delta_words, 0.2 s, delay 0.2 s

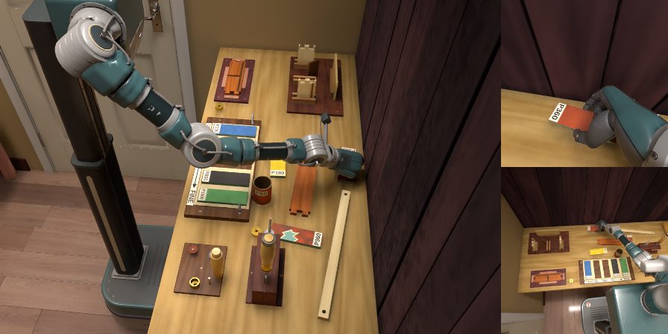R 304 1073 1002, 13 83 55, 97 -1 -22, 27, tips 15 18 124, 15 75 125, 6 45 63, -10 42 57, -22 42 52. Base. Camera 1094, 0 74 68, 100 0 0

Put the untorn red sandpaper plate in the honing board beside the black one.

R up 31 near 1 tipaway 0 close 15t502521496i503480495m500500500r500500500l501499500
